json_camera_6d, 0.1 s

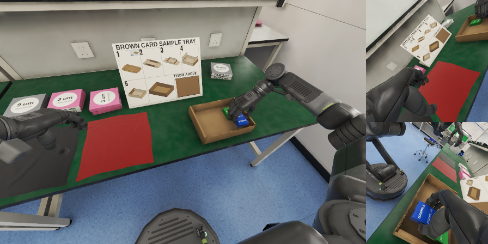R 264 -14 633, -2 69 72, -95 21 -22, 45, tips 14 16 124, 21 76 126, 4 76 125, -12 76 122, -28 71 109. L -308 46 385, -3 55 84, -20 82 -54, 59, tips 15 -10 124, 21 -84 125, 4 -84 125, -13 -84 121, -28 -87 109. Base. Head -17 43. Camera 535, 5 -62 -78
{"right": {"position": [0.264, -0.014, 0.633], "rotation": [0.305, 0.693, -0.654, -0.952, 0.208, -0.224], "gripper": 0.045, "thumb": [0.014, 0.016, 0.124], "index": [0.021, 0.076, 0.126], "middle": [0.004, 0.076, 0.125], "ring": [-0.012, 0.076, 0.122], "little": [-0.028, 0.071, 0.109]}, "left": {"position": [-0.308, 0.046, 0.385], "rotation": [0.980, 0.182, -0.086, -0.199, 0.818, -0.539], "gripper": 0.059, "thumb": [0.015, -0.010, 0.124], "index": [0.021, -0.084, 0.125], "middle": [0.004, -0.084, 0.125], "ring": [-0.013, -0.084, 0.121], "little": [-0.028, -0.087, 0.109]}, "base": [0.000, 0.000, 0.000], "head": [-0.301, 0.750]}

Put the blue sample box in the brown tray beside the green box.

{"right": {"position": [0.264, -0.008, 0.641], "rotation": [0.302, 0.693, -0.655, -0.953, 0.207, -0.221], "gripper": 0.030, "thumb": [0.015, 0.031, 0.121], "index": [0.021, 0.067, 0.124], "middle": [0.004, 0.071, 0.124], "ring": [-0.013, 0.074, 0.121], "little": [-0.028, 0.071, 0.109]}, "left": {"position": [-0.308, 0.047, 0.385], "rotation": [0.980, 0.181, -0.087, -0.199, 0.819, -0.538], "gripper": 0.059, "thumb": [0.015, -0.010, 0.124], "index": [0.021, -0.084, 0.125], "middle": [0.004, -0.084, 0.125], "ring": [-0.012, -0.084, 0.121], "little": [-0.028, -0.086, 0.109]}, "base": [0.000, 0.000, 0.000], "head": [-0.303, 0.750]}
